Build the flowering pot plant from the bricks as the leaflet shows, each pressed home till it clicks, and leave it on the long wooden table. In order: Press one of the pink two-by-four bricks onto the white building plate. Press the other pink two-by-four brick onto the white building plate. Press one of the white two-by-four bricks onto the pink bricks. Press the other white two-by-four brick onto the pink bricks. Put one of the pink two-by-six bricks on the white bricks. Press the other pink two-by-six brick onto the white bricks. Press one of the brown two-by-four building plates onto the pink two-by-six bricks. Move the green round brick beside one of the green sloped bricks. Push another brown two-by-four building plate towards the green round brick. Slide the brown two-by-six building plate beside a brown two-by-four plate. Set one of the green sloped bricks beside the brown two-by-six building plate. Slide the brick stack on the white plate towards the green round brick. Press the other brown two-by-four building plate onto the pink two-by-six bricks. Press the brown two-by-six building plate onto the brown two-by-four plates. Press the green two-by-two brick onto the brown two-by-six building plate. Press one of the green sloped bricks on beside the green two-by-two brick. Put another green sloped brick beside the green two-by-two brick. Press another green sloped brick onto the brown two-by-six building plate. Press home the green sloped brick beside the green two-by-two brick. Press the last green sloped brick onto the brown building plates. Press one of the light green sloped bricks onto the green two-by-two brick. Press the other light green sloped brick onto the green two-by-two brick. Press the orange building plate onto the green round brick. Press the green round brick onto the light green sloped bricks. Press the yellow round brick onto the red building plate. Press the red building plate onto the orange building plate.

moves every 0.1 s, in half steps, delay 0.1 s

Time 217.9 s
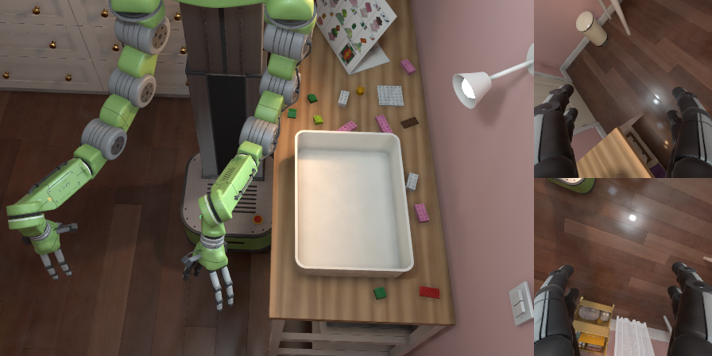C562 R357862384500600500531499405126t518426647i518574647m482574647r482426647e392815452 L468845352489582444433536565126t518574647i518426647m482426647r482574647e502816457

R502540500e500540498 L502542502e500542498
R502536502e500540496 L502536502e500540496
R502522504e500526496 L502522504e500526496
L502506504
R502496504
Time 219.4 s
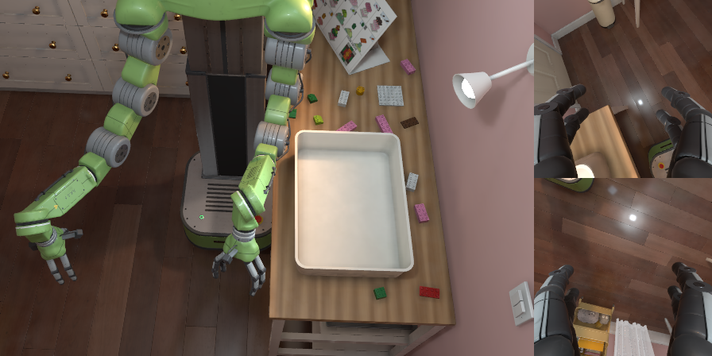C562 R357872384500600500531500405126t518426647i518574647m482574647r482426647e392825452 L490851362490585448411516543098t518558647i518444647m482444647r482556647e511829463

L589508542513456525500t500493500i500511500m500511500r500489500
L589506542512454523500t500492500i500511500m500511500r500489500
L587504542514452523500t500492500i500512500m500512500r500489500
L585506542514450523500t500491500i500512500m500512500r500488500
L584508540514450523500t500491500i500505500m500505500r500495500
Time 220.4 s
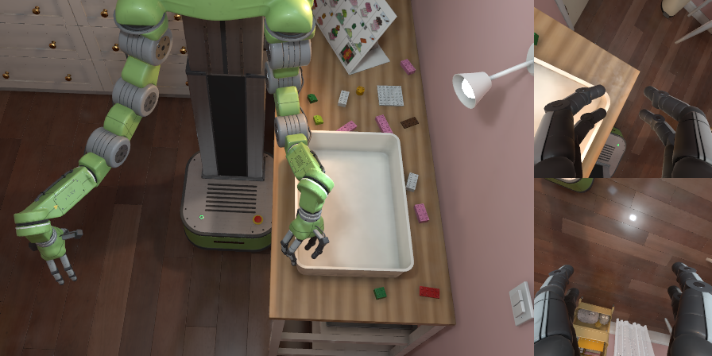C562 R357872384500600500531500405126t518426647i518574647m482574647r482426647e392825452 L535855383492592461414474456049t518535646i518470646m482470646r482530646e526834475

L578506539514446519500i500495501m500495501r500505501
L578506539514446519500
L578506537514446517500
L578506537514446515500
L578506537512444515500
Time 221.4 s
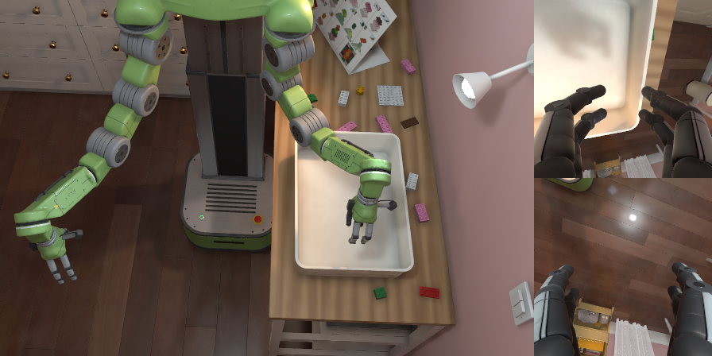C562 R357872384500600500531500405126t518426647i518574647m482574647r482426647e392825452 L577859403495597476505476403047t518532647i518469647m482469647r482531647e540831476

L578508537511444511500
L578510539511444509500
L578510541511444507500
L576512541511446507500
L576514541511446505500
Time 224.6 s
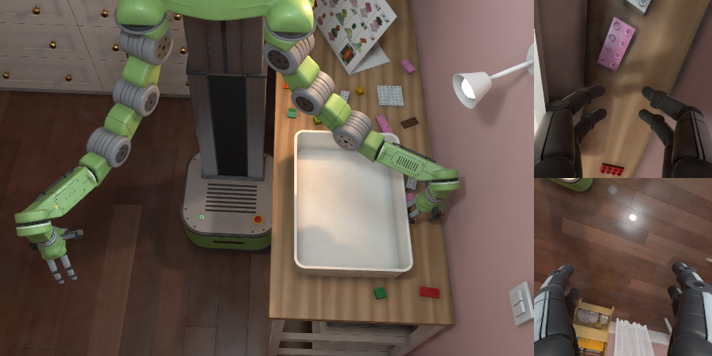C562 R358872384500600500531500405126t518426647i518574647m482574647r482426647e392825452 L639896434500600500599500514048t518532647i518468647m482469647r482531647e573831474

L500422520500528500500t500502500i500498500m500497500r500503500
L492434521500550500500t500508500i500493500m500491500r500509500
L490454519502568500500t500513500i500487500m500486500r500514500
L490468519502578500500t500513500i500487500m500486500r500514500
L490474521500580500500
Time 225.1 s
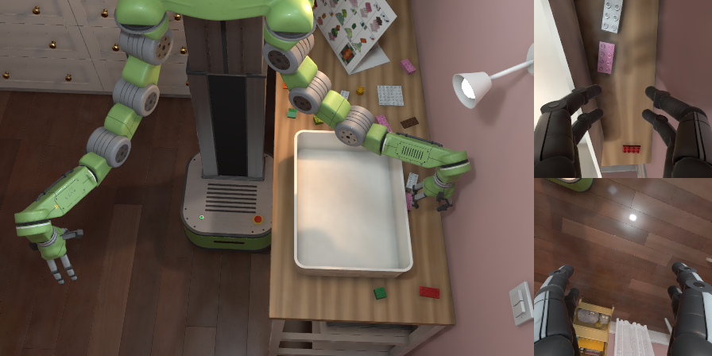C562 R358872384500600500531500405126t518426647i518574647m482574647r482426647e392825452 L640880438500600500598500480062t518539647i518461647m482461647r482539647e573827476

L488480525500580502500t500504500
L489486527502580502500
L491496529502580500500
L493506531500578500500
L495516527500578500500
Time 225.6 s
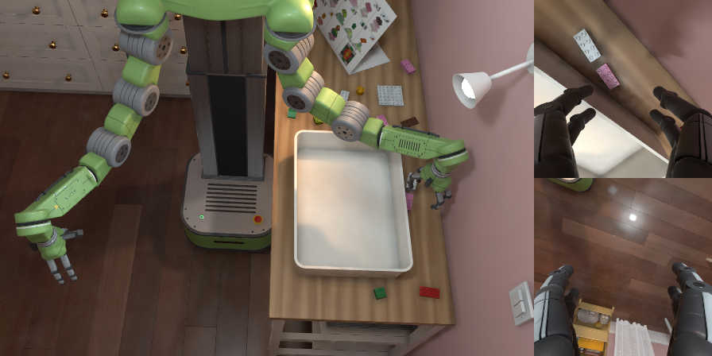C562 R358872384500600500531500405126t518426647i518574647m482574647r482426647e392825452 L637875444500600500558500419079t518548647i518453647m482452647r482548647e570826479

L496526520500578500500i500499500
L496536517500576500500
L497546514502568500500
L497570514502542500500
L497588512
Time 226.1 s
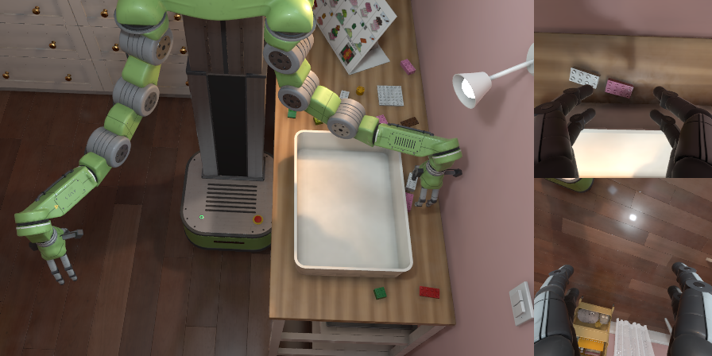C562 R358872384500600500531500405126t518426647i518574647m482574647r482426647e392825452 L637884449500600501492501400080t518548647i518452647m482452647r482548647e568828482

L497578508498502500500
L498556502
L500528500
hold
hold
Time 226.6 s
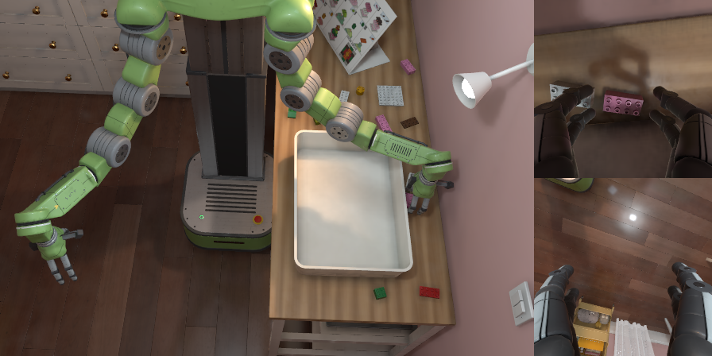C562 R358872384500600500531500405126t518426647i518574647m482574647r482426647e392825452 L637901450499600500485500401080t518548647i518452647m482452647r482548647e567834483

hold
L498490500500514498500
L500484498500528498500t500498500i500502500m500503500r500497500
L500486498500522498500t500492500i500508500m500508500r500492500
L498494500500508500500t500489500i500511500m500512500r500488500
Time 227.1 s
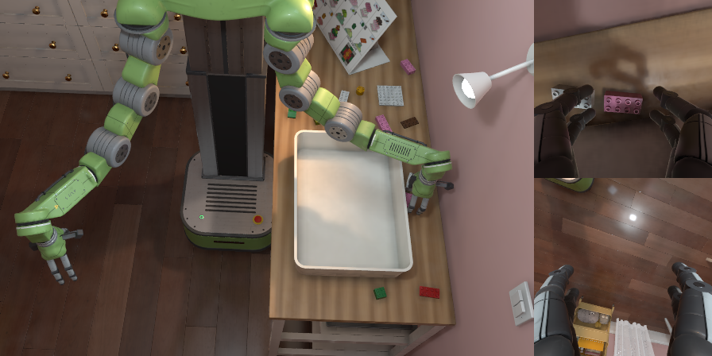C562 R358872384500600500531500405126t518426647i518574647m482574647r482426647e392825452 L636900450501600500475500403079t518548647i518452647m482453647r482547647e567833483

L498498502t500490500i500511500m500512500r500488500
Lt500489500i500512500m500512500r500488500
Lt500488500i500512500m500512500r500488500
Lt500495500i500504500m500503500r500497500
Lt500492498i500512497m500512497r500488497
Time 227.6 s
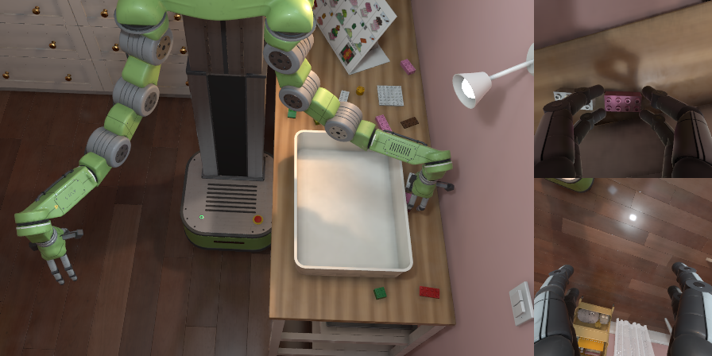C562 R358872384500600500531500405126t518426647i518574647m482574647r482426647e392825452 L636899450501600500472500404043t518529647i518470647m482471647r482529647e567833483

Lt500497500i500503500m500502500r500498500
Lt500495499i500507499m500507499r500493499
Lt500486496i500519494m500519494r500481494
Lt500497499i500504499m500503499r500497499
L500500502t500504502i500495502m500495502r500505502
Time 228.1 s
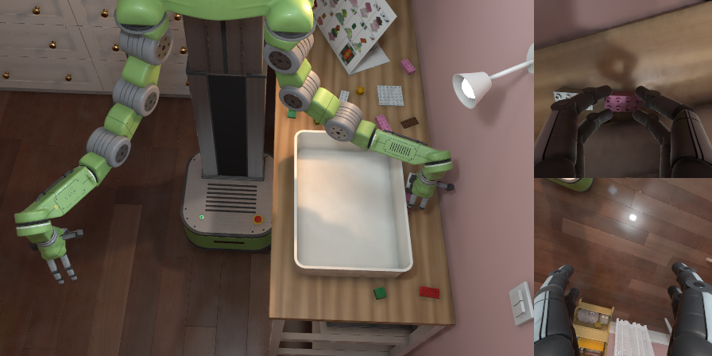C562 R358872384500600500531500405126t518426647i518574647m482574647r482426647e392825452 L636899450501600500472500404024t518520645i518481645m482481645r482519645e567833483

L500506502t500508503m500489504
L498514502
L498518502
L500516500
L504508498497496494500
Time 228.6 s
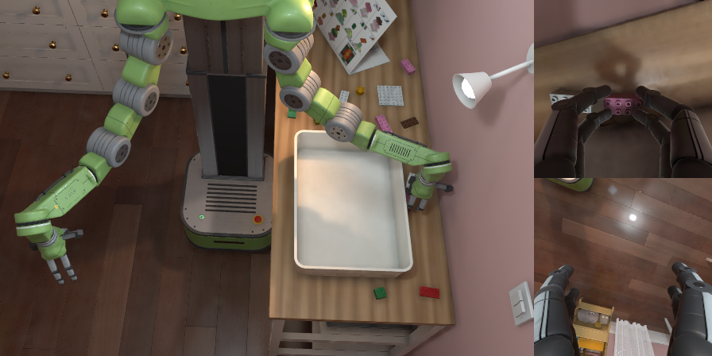C562 R358872384500600500531500405126t518426647i518574647m482574647r482426647e392825452 L636902450500600500472500404032t518524647i518476647m482477647r482523646e567834483

L506502495497492488500
L508500495496488484500
L511500493496486480500r500502501
L513500491496484478500
L515500488496484478500r500503501
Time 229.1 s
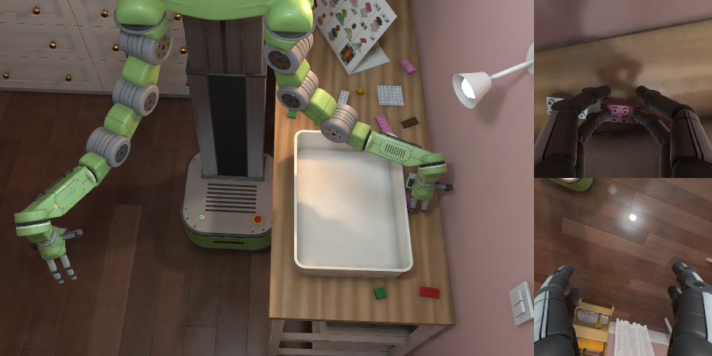C562 R357872384500600500531500405126t518426647i518574647m482574647r482426647e392825451 L639902448513599498481501402032t518524647i518476647m482476647r482522646e562838484

L513500489496484478500
L513496491496486478500r500501500
L511496493498488482500r500499500
L507496493499490486500r500499500
L504496496499494490500
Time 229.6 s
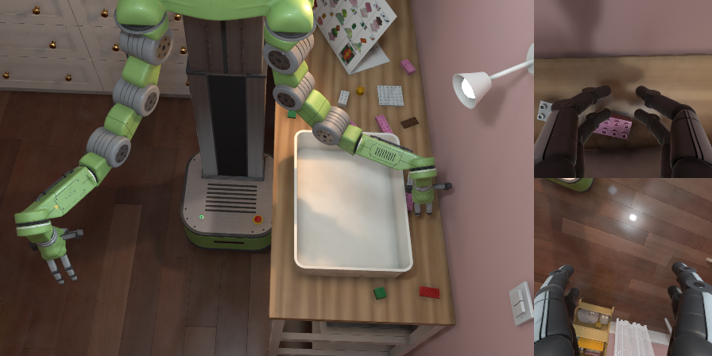C562 R358872384500600500531500405126t518426647i518574647m482574647r482426647e392825452 L644902445530595498494500400032t518524647i518476647m482476647r482524647e557841484

hold
L500490502
L498482502t500502500i500498500m500498500r500502500
L498476502t500508500i500492500m500492500r500508500
L498476502500500502500t500513500i500487500m500487500r500513500
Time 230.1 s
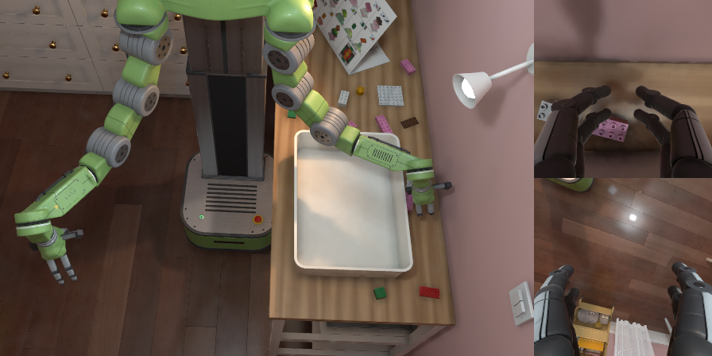C562 R358872384500600500531500405126t518426647i518574647m482574647r482426647e392825452 L644900444533594499496500400033t518524647i518476647m482476647r482524647e556842484

L494482503501500506500t500516500i500483500m500483500r500517500
L492490503501500512500t500516500i500483500m500483500r500517500
L490494501502500516500
L488496501500500518500
L484496504500500520500
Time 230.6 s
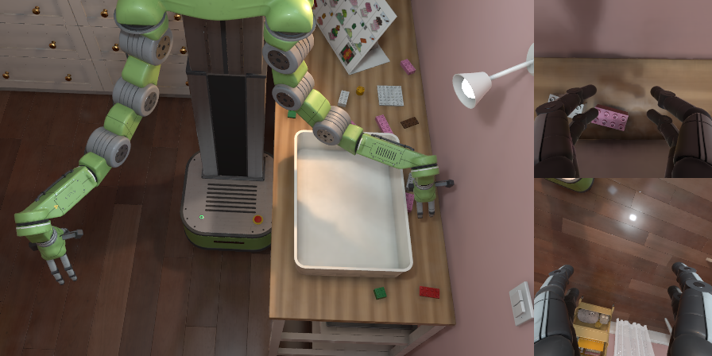C562 R358872384500600500531500405126t518426647i518574647m482574647r482426647e392825452 L642896444526596499496500400075t518546647i518455647m482455647r482545647e559839483

L482498504500500520500
L482502502500500522500
L482506502500500522500
L486506501500500518500
L488504501501500514500
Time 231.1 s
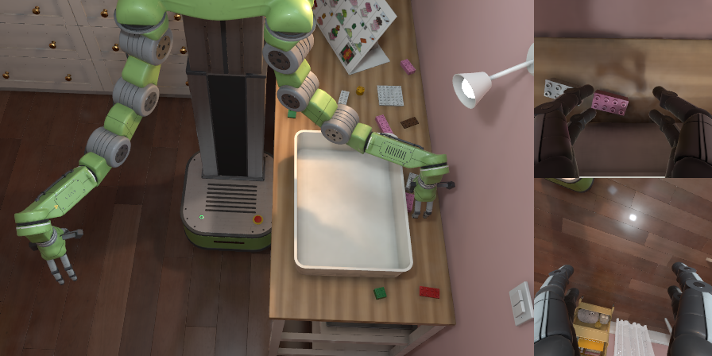C562 R358872384500600500531500405126t518426647i518574647m482574647r482426647e392825452 L637897445508600500496500400078t518547647i518453647m482453647r482547647e565835482

L492500503501500510500
hold
hold
hold
L500500504500502500500t500494500i500505500m500505500r500495500
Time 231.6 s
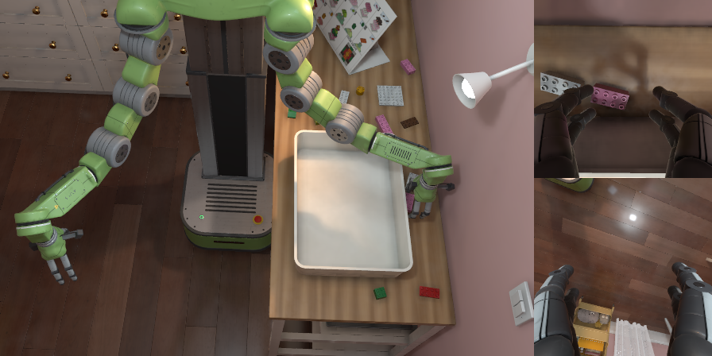C562 R358872384500600500531500405126t518426647i518574647m482574647r482426647e392825452 L636898445500600500496500400079t518547647i518453647m482453647r482547647e567833481

L501502506500506500500t500489500i500511500m500511500r500489500
L501502508500510500500t500489500i500511500m500512500r500489500
L501502510500512498500t500489500i500512500m500512500r500488500
L503502510500512498500t500488500i500512500m500512500r500488500
L503502510500512500500t500489500i500512500m500511500r500488500
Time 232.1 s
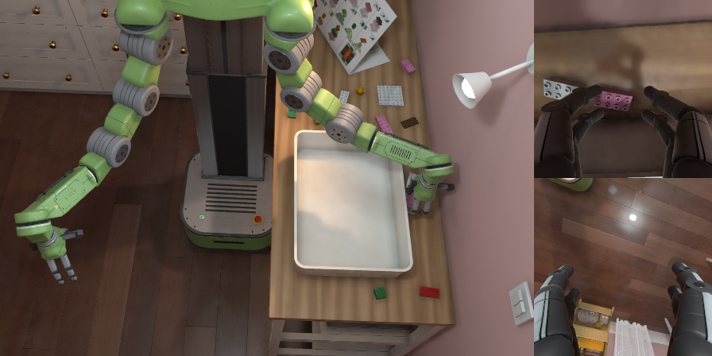C562 R358872384500600500531500405126t518426647i518574647m482574647r482426647e392825452 L636899446501600500488500401051t518533647i518466647m482466647r482534647e567833481

L501502510500512500500t500492498i500511498m500511498r500489498
L501502512500514500500t500498500i500502500m500502500r500498500
L501502512500514500500t500496499i500505499m500505499r500495499
L501502510500512500500t500500501i500500501m500500501r500500501
L501502508500508500500
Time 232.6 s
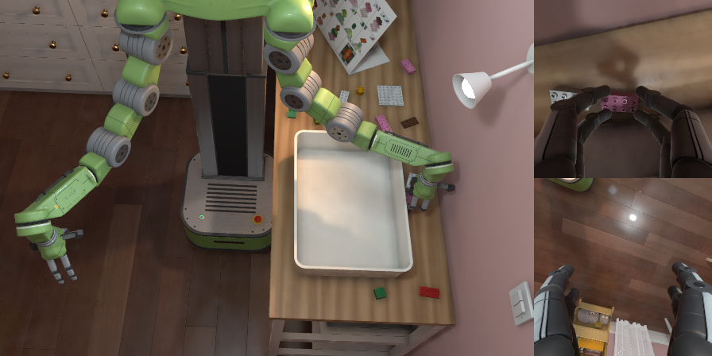C562 R358872384500600500531500405126t518426647i518574647m482574647r482426647e392825452 L637899449501600500476500403030t518523646i518477646m482477646r482523646e567833482

L501502508500508500500
L501502506r500501500
L498504502
L498508500
L500512500
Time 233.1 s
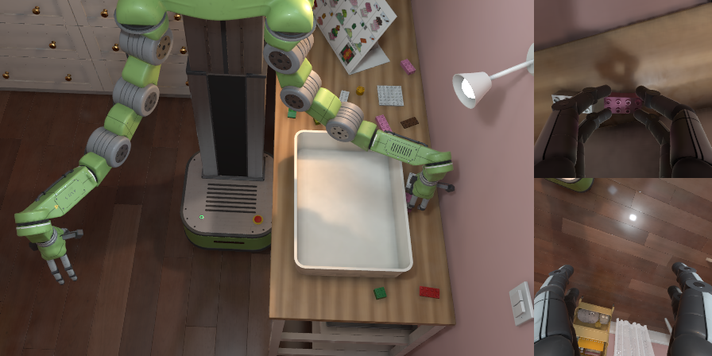C562 R358872384500600500531500405126t518426647i518574647m482574647r482426647e392825452 L637901450500600500472500404032t518524647i518476647m482476647r482524647e567833483

L500514502
L498514502
L498510502
hold
L502510500497496494500
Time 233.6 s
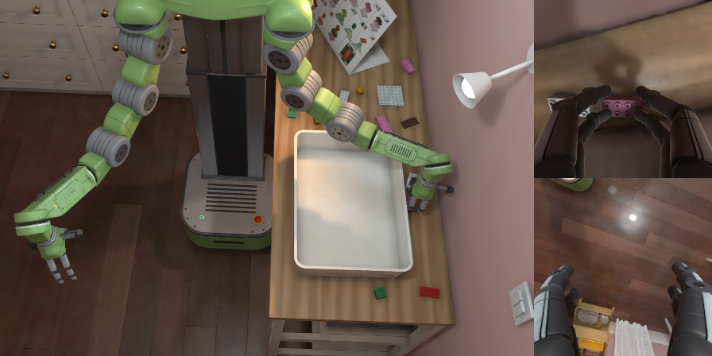C562 R357872384500600500531500405126t518426647i518574647m482574647r482426647e392825452 L637903449501600500472500404032t518524647i518476647m482476646r482524646e568833483

L506508497497492488500m500499500
L509506493496488484500
L511506491494486482500
L513506491494484478500
L515504490496484478500r500505502
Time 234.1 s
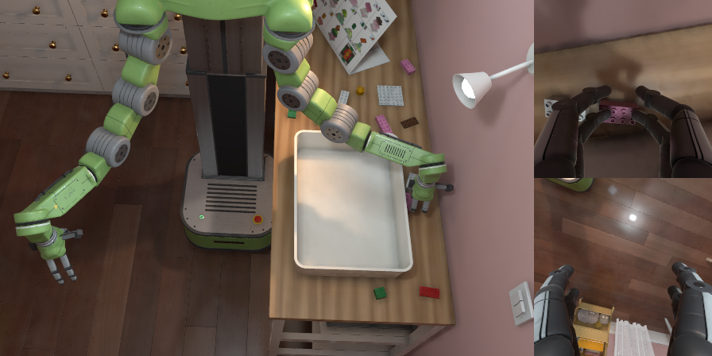C562 R357872384500600500531500405126t518426647i518574647m482574647r482426647e392825451 L640902447512599497481499402032t518524647i518476647m482476646r482520645e564837484

L513504491498484478500r500507503
L511504491498484478500
L507504491498486482500m500502500r500501500
L505502491499490486500
L502502496499494490500m500504500r500499499
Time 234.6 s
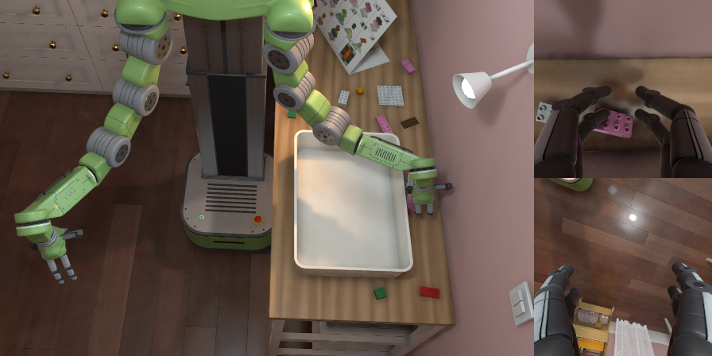C562 R358872384500600500531500405126t518426647i518574647m482574647r482426647e392825451 L644902445530595498494500400032t518524647i518476647m482473647r482525647e558841484

L500498500r500499500
L498490502m500502500
L500480502t500502499i500497499m500499500r500502500
L500474502t500508500i500492500m500492500r500508500
L498476502500500502500t500513500i500487500m500486500r500513500
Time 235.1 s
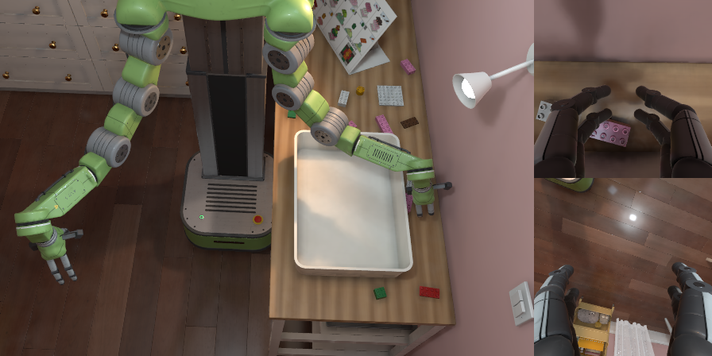C562 R358872384500600500531500405126t518426647i518574647m482574647r482426647e392825452 L644900444533594498496500400034t518525647i518475647m482476646r482525647e557842484

L494482503501500506500t500516500i500483500m500482500r500517500
L492490503501500510500t500516500i500483500m500482500r500517500
L488494503501500514500m500488500
L488494501500500518500
L486498501500500520500
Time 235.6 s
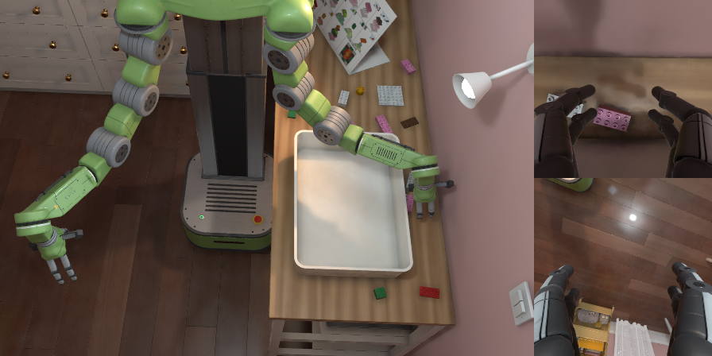C562 R358872384500600500531500405126t518426647i518574647m482574647r482426647e392825452 L642897444525597499496500400076t518546647i518454647m482454647r482546647e559839483

L482500502500500522500
L482502502500500522500
L482506502500500522500
L484508504500500520500
L488504503501500514500
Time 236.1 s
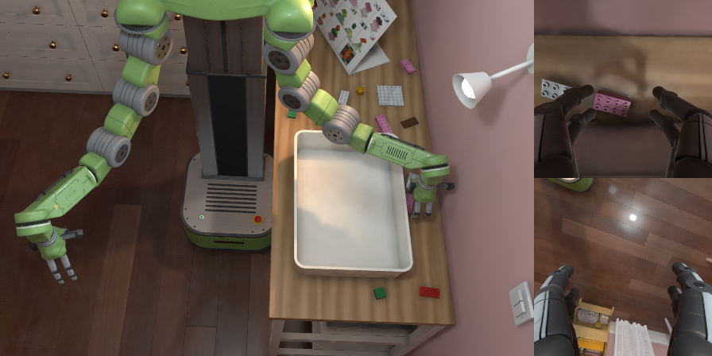C562 R358872384500600500531500405126t518426647i518574647m482574647r482426647e392825452 L637898444506600499496500400078t518547647i518453647m482453647r482547647e565835481

L494500503501500508500
hold
hold
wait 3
L500500502
hold
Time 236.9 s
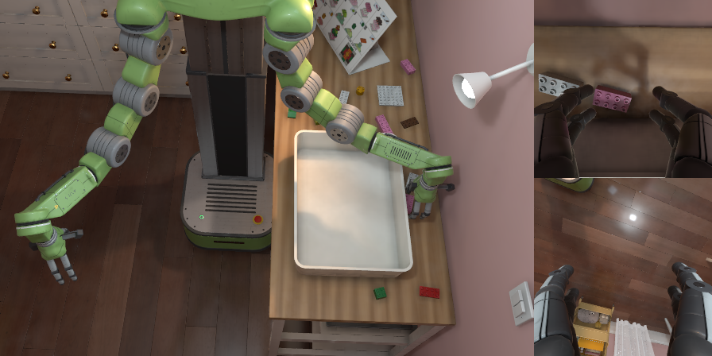C562 R358872384500600500531500405126t518426647i518574647m482574647r482426647e392825452 L636898445500600500496500400078t518547647i518453647m482453647r482547647e567833481

hold
hold
L501502510500516500500i500501500m500501500r500499500
L502506518500530500500
L502508520500534500500
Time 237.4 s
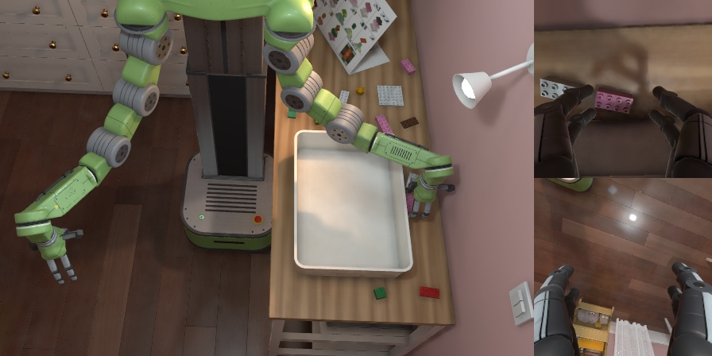C562 R358872384500600500531500405126t518426647i518574647m482574647r482426647e392825452 L636899446500600500488500401078t518547647i518453647m482453647r482547647e568833481

L502508516500530502500
L501508510500518502500
L500510504t500499500
L498514502
L498518502t500498500i500502500m500503500r500497500
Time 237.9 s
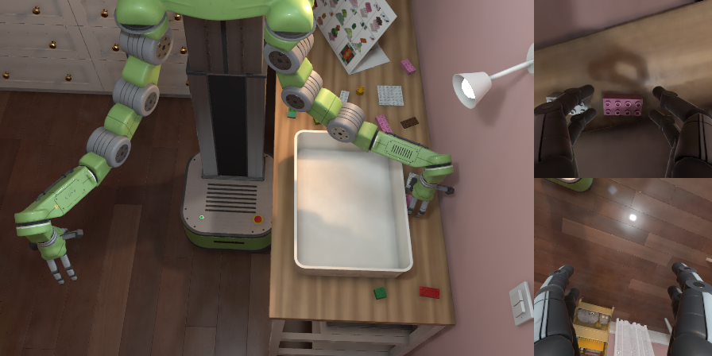C562 R358872384500600500531500405126t518426647i518574647m482574647r482426647e392825452 L637902448499600500471500404077t518547647i518454647m482453647r482547647e568833482

L498520502t500493500i500508500m500508500r500492500
L498518502t500489500i500512500m500512500r500488500
L500512502t500498500i500504500m500504500r500496500
L500506502t500489498i500517497m500517497r500483497
L498502502t500480495i500529492m500531492r500469492
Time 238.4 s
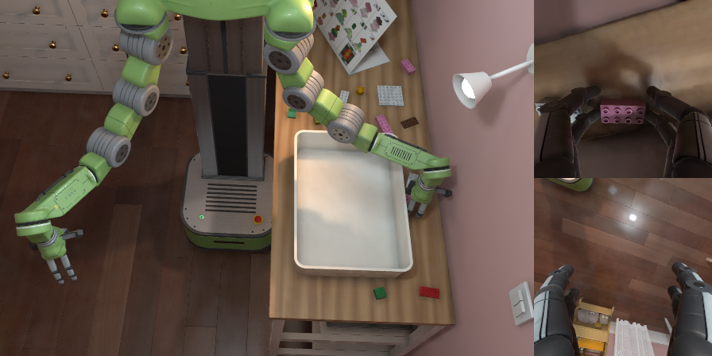C562 R358872384500600500531500405126t518426647i518574647m482574647r482426647e392825452 L637907448499600500471500404061t518539647i518462647m482461647r482539647e568834482

Lt500472492i500538486m500541486r500459486
L498500502t500505501i500490502m500503500r500497500
hold
Lt500517505m500503501r500496501
L500500500m500505500
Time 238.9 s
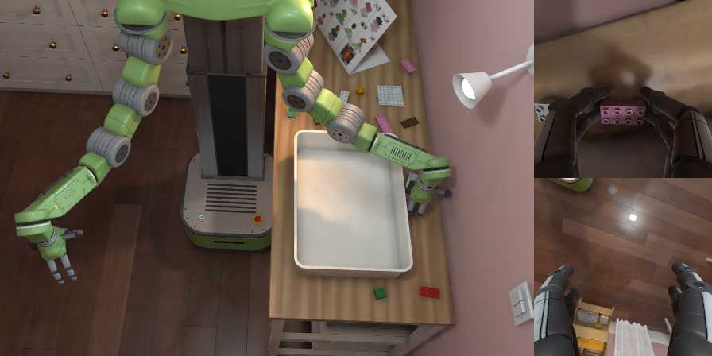C562 R358872384500600500531500405126t518426647i518574647m482574647r482426647e392825452 L637907448500600500471500404048t518533646i518469646m482462647r482538647e568834482

Lr500493500
L500498502m500506500
L498494502m500507500r500492500
L498488502m500508499r500492499
L500478502m500509499r500491499
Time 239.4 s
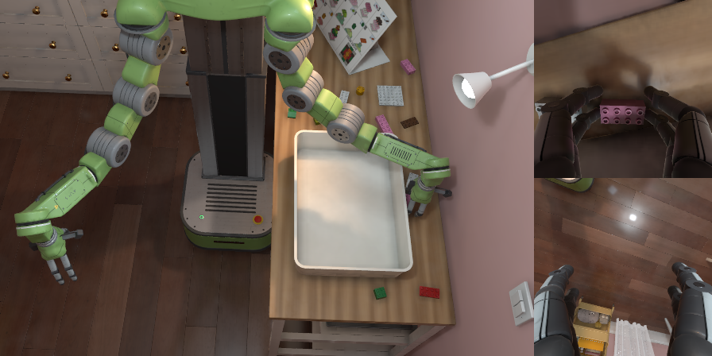C562 R358872384500600500531500405126t518426647i518574647m482574647r482426647e392825452 L637906448499600500471500404053t518535647i518466646m482462647r482538647e568834482

L500468502
L498462502m500510499r500490499
L498462502m500511499r500490498
L500474500r500489498
L498490500500500500500m500512498
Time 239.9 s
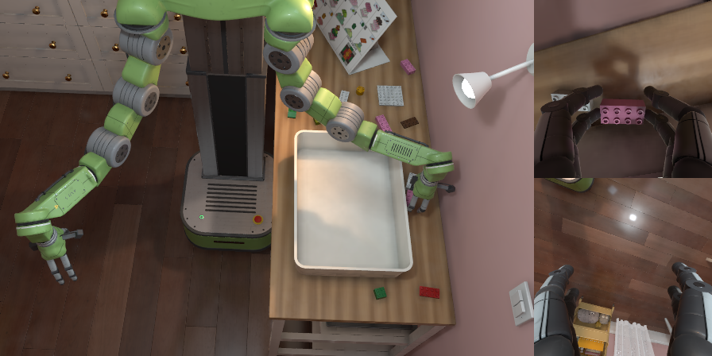C562 R358872384500600500531500405126t518426647i518574647m482574647r482426647e392825452 L637898448500600500471500404053t518535647i518466646m482462647r482537647e568832482

L498498502r500489498
Lm500513498r500488498
Lm500514498
Lr500487497
L499486510500496500500r500486497
L500466524500488500500m500515497
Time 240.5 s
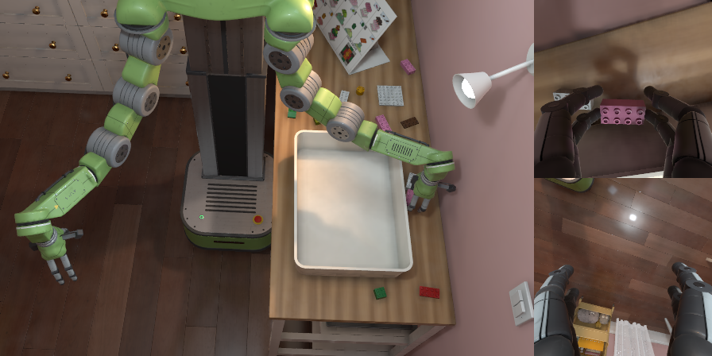C562 R358872384500600500531500405126t518426647i518574647m482574647r482426647e392825452 L637898448500600500471500404053t518535647i518466646m482462647r482537647e568832482

L501458548500476500500m500516497r500485497
L501466574500466500500
L503480592500460500500m500516497r500484497
L505490596500458502500m500517497
L505498594502456502500r500483497
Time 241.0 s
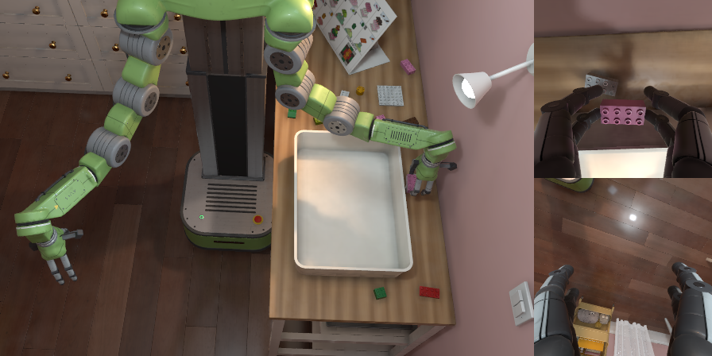C562 R358872384500600500531500405126t518426647i518574647m482574647r482426647e392825452 L637890463500600500495500400053t518535647i518466646m482463647r482537646e565833489

L505500592502454502500m500518497
L503500592502452500500r500482497
L503498592502452500500m500519496
L501500592502456500500r500481497
L501502594500456500500m500520496
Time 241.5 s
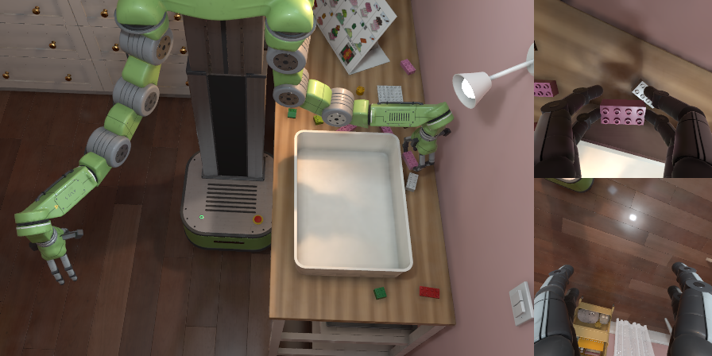C562 R358872384500600500531500405126t518426647i518574647m482574647r482426647e392825451 L639890487500600500537500407053t518535647i518466646m482463647r482537646e563835499

L501516588500460500500r500480497
L501536576502464500500m500520496
L501548554502474500500m500521495r500479496
L501548530502484500500
L499536512502492500500r500478496
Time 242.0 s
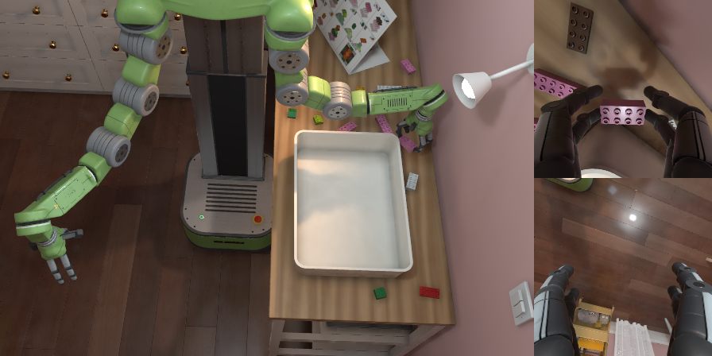C562 R358872384500600500531500405126t518426647i518574647m482574647r482426647e392825451 L640896508500600500566500425053t518535647i518466646m482463647r482537647e563838506

L500516502m500522495
Lr500477495
Lm500523495
Lr500476495
L498506502
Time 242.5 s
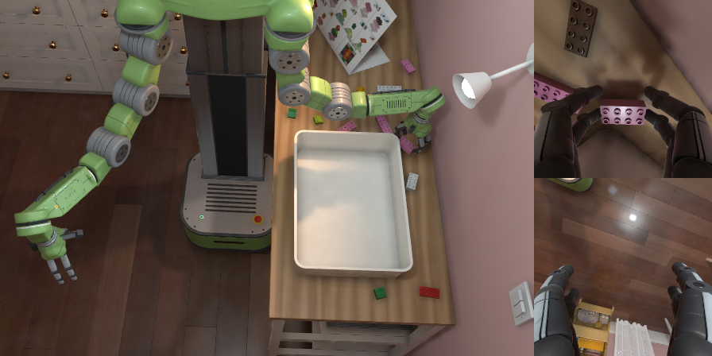C562 R358872384500600500531500405126t518426647i518574647m482574647r482426647e392825451 L640901510500600501569501428053t518535647i518466646m482463647r482537647e563839507

L498518504498498498500m500524495r500475495
L498522504
L498518502r500474494
L498512502m500525495
L498508500r500473494
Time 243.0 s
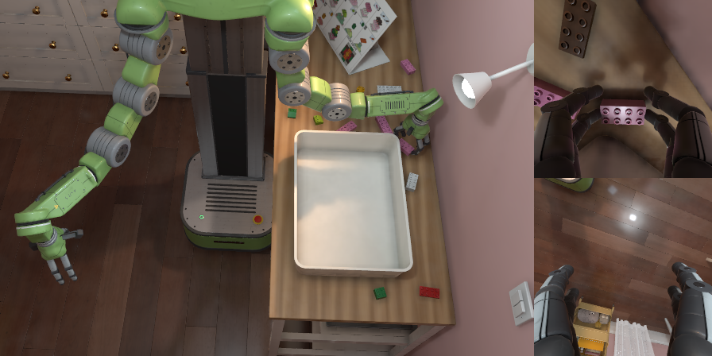C562 R358872384500600500531500405126t518426647i518574647m482574647r482426647e392825451 L640905510500600500570500428053t518535647i518466646m482463647r482537647e563840507

L498504502m500526494
L498504502
Lt500506500i500494501m500520496r500479495
Lt500511500i500488501m500513498r500485497
Lt500511499i500488500m500510498r500488497
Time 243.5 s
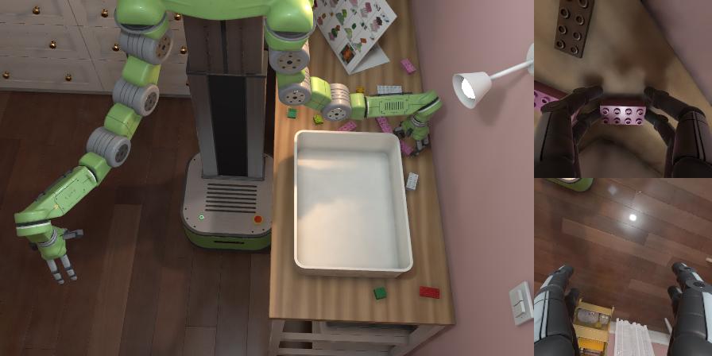C562 R358872384500600500531500405126t518426647i518574647m482574647r482426647e392825451 L639907510500600500570500428056t518536647i518464646m482463647r482537647e563841507

Lm500509499r500490498
Lt500503500m500507499r500492499
L500498502m500506499r500494499
Lm500504499r500496499
Lm500502499r500498499
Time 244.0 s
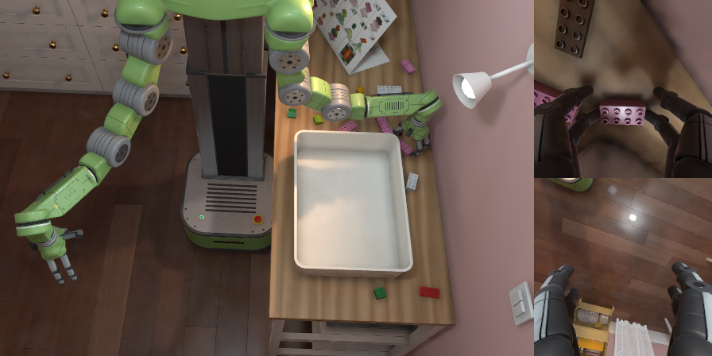C562 R358872384500600500531500405126t518426647i518574647m482574647r482426647e392825451 L639907510500600500570500428079t518547647i518453647m482462647r482537646e563841507

Lm500501500r500499500
Lm500499500r500501500
Lm500498500r500503501
Lm500496500r500504501
Lm500494500r500506500
Lm500494500r500506500
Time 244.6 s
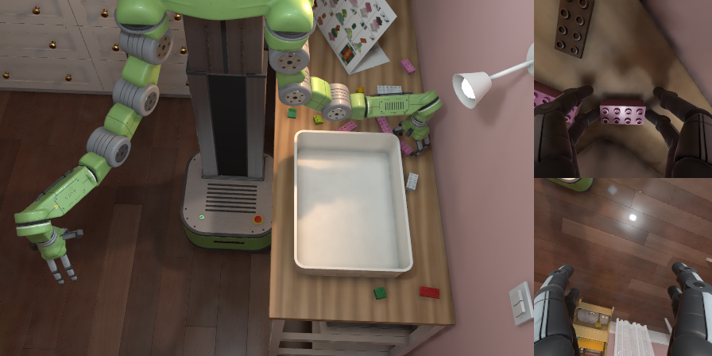C562 R358872384500600500531500405126t518426647i518574647m482574647r482426647e392825451 L640907510500600500570500428079t518548647i518453646m482459646r482541647e563841507

Lm500495500r500505500
hold
Lr500502500
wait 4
L498498502
hold
hold
L500494500
L500488500
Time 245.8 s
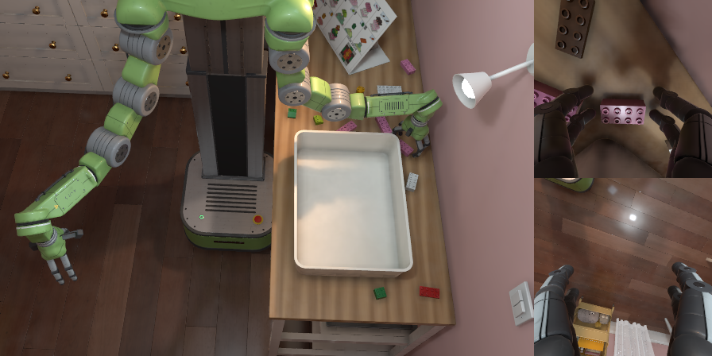C562 R358872384500600500531500405126t518426647i518574647m482574647r482426647e392825451 L639907510500600500570500428079t518548647i518453646m482453646r482547647e563841507

L498480502
L498472502
L500468502
L500468502
L498476500
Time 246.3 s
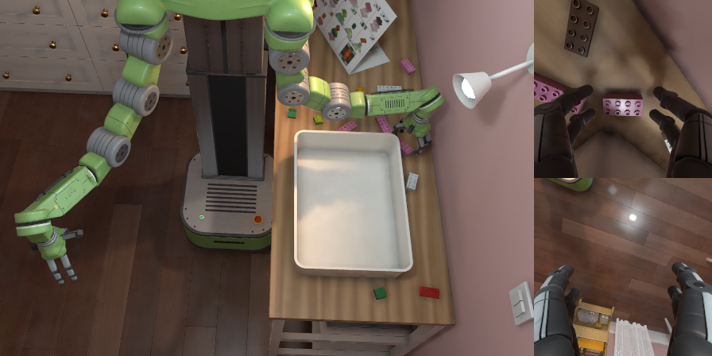C562 R358872384500600500531500405126t518426647i518574647m482574647r482426647e392825451 L640901510501600500570500428079t518548647i518453646m482453646r482547647e562840507

hold
hold
L500500502
hold
L494496497494502505500
